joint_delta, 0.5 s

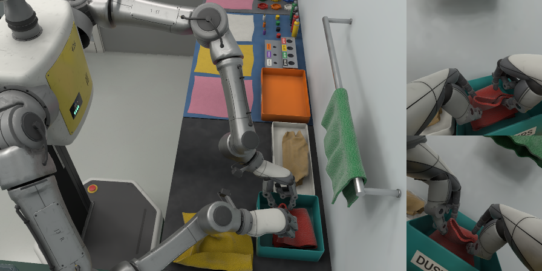R joints 25 44 -47 100 -12 -42 76, 715 -231 67, 49 12 -86, 87 4 50, 12, tips 15 30 134, 16 71 135, 7 47 81, -11 43 71. L joints 93 13 -109 73 -155 41 -41, 713 -161 66, 23 -46 -86, -97 -4 -24, 13, tips 15 -30 134, 17 -71 135, 7 -47 80, -11 -44 71. Torso joints 701. Base. Camera 525 -720 1036, -5 64 -77, 100 7 0

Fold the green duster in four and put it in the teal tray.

R531545481563572439494502t500498500i500502500m500500500r500500499 L532528506555521521499494t500495499i500505499m500500500r500500500 B500500500
